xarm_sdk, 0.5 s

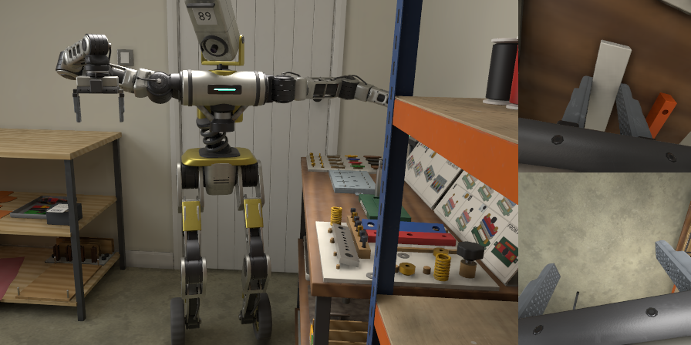R 291 -391 221, 0 0 -100, 0 100 0, 110. L 127 733 21, 0 0 -100, -99 14 0, 29. Base. Camera 1696 -182 399, -95 19 -24, 19 98 2
right.set_servo_cartesian([290.9, -391.2, 220.8, -180.0, 0.0, 180.0])
right.set_gripper_position(850)
left.set_servo_cartesian([127.4, 733.2, 21.2, 179.9, 0.2, -98.1])
left.set_gripper_position(224)
base.move(0.0, 0.0, 0.0)

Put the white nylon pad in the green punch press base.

left.set_servo_cartesian([113.7, 736.4, 65.1, 179.9, 0.2, -98.1])
left.set_gripper_position(0)
